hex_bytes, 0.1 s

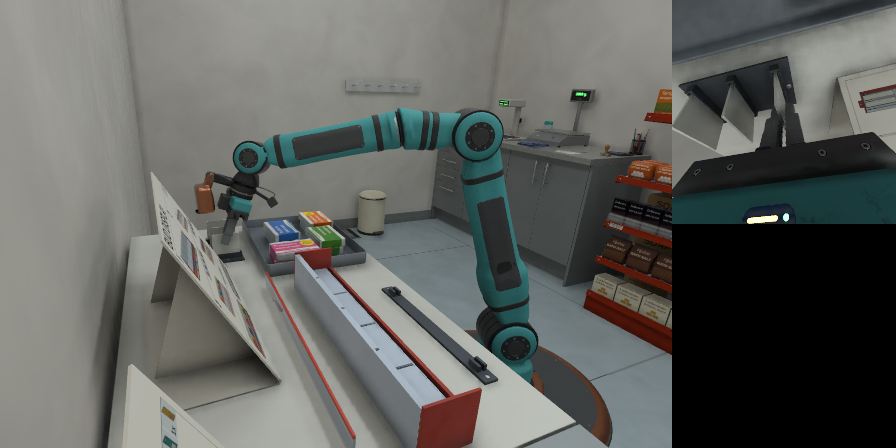R -276 395 992, -32 94 -14, 39 0 -92, 6. Base. Camera 455, 1 33 94, 100 -3 0

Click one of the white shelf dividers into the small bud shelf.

800800800800800800FFF800800800
